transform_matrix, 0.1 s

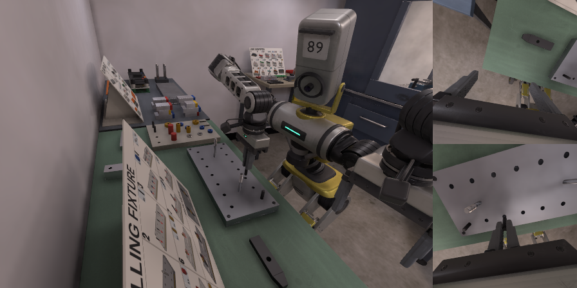R 332 40 59, 0 0 -100, -10 -100 0, 8. L 336 391 154, 0 0 -100, 0 -100 0, 110. Base. Camera 702 474 449, -43 -75 -50, -88 47 6
right matrix: 0.995 -0.095 0.002 0.332 -0.095 -0.995 0.000 0.040 0.002 -0.001 -1.000 0.059; gripper: 0.008
left matrix: 1.000 0.001 0.002 0.336 0.001 -1.000 0.000 0.391 0.002 0.000 -1.000 0.154; gripper: 0.110
base: 0.000 0.000 0.000

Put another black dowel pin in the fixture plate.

right matrix: 0.995 -0.095 0.002 0.332 -0.095 -0.995 0.002 0.040 0.002 -0.002 -1.000 0.055; gripper: 0.000
